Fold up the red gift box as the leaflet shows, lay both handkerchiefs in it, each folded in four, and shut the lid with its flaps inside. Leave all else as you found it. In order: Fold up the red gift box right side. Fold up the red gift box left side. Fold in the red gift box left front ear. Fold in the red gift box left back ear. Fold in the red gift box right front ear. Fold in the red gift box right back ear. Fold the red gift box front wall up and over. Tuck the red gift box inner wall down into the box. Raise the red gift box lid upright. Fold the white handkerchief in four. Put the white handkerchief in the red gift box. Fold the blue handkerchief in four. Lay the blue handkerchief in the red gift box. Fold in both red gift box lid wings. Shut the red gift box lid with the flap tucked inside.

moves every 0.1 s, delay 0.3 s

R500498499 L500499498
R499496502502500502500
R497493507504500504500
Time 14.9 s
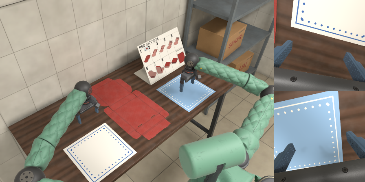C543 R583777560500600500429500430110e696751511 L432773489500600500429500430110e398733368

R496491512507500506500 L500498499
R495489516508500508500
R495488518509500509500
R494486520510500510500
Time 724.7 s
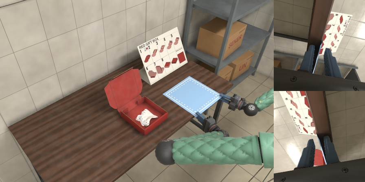C543 R645805569420500560500600500021e795750574 L598805525445500584500400500021e538748413

R500498499500500500491 L500498498500500500491
hold
hold
R500498499
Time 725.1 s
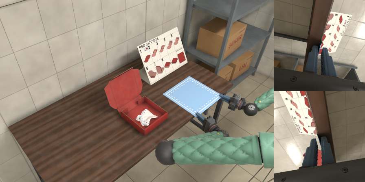C543 R645805569420500560500600500009e795750574 L598805525445500584500400500009e538748413

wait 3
R500495500498500498500 L500495500498500498500
R499492500496500496500 L500492500495500496500
R499490500494500495500 L499490500494500495500
R498490500494500494500 L499490500494501494500e494487500
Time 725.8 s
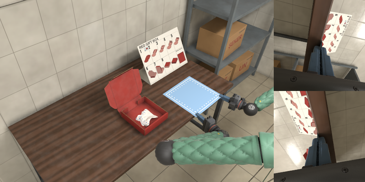C543 R645805569420500560500600500002e795750575 L598805525445500584500400500002e538748413

R498490500494500494500 L499491501494500494500
R497490501493500494500 L498491502493500493500
R497491502492500493500 L497491502492500493500
R496491503492500492500 L496491503492500493500
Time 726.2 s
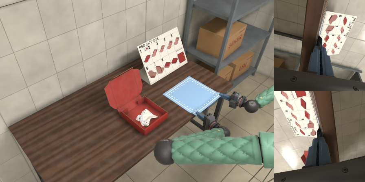C543 R645802569421510560507599492002e796746576 L597802526446510584493400507002e536744412

R495491504492500492500 L497492504492500492500e494484501
R495491504492500492500 L496491505492500492500
R494491505491500492500 L495491505491500492500
R494491505491500492500 L494491505491500492500
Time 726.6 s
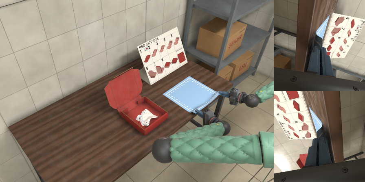C543 R643799570422524558516597482002e797741578 L596799527447524582484403518002e533739410

R494490505491500491500e491484511 L493490505491500491500
R495490505491500491500 L494491505491500491500
R494489506490500491500 L494490506490500491500e495479504
R494489506490500491500 L494490506490500491500e495477505
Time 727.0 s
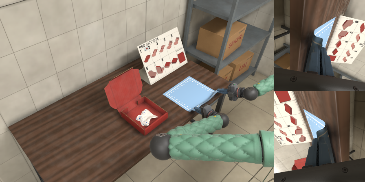C543 R641796573426539554527592470002e795736581 L594796530451539578473408529002e531732410

R494489506490500491500 L494488506490500491500e495476505
R494490506490500491500 L494489505490500491500e496479504
R493489506490500491500 L494489506490500491500e496479504
R493489506490500490500 L493489506490500490500e497478505
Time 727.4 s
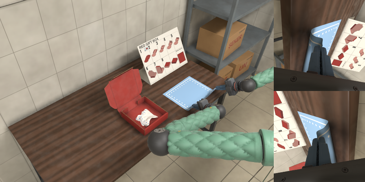C543 R638792576432555548538583458002e792729585 L592792533457555571462417541002e528724411

R493488506490500490500 L493489506490500490500e498479506
R493489506490500490500 L492489506490500490500e499479507
R493490506490500490500 L493490507490500491500
R493490506489500490500 L493490507489500490500
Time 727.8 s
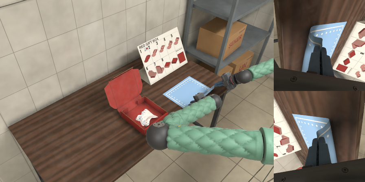C543 R636789579440570539548570448002e788723588 L589789535465570562452430552002e527715412

R493490507489500490500 L493490507489500490500
R493489507489500490500 L493490507489500490500
R492489507489500490500 L493490507489500489500
R492490507489500489500 L492490507489500489500
